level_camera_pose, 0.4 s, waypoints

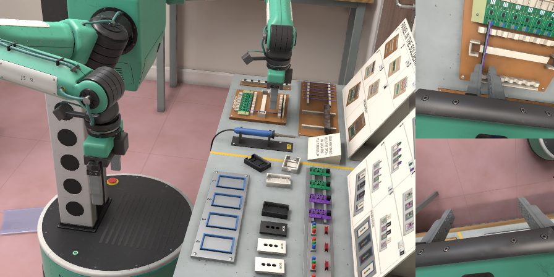R -184 693 961, 0 100 0, 16 0 99, 110. L 222 797 1520, -1 100 0, 16 1 99, 11. Base. Camera 1621, 2 52 85, 100 -3 0
R454673490500600500516500599110 L555699630499600500516501599011 B500500500

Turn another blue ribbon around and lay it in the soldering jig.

L574697643500600499516501599013
